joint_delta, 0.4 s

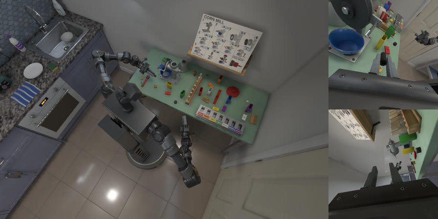R joints -39 64 -21 132 27 29 -48, 332 -272 139, 70 67 25, 9 26 -96, 34. L joints 83 66 -100 113 -21 24 -96, 494 214 142, 17 -87 -46, -90 -33 29, 17. Torso joints 747. Base. Camera -109 -497 1489, 27 27 -92, 63 -77 -5

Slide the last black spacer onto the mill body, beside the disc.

L394512540366681699481483 B500500500
